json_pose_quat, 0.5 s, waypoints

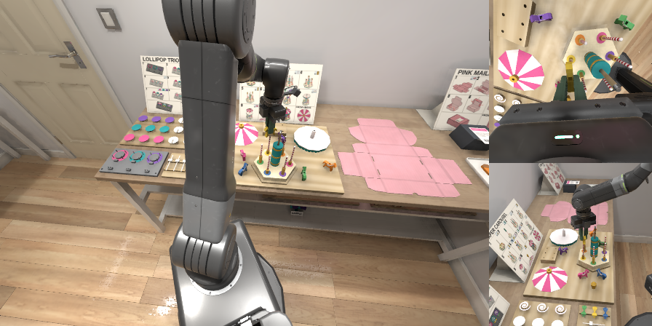R 406 -347 190, 0 0 -100, -100 -3 0, 12. Camera -98 -31 685, 59 -24 -77, -38 -92 0
{"arm": {"position": [0.406, -0.347, 0.190], "rotation": [0.000, 0.718, -0.696, -0.002], "gripper": 0.012}}

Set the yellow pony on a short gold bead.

{"arm": {"position": [0.403, -0.348, 0.178], "gripper": 0.009}}
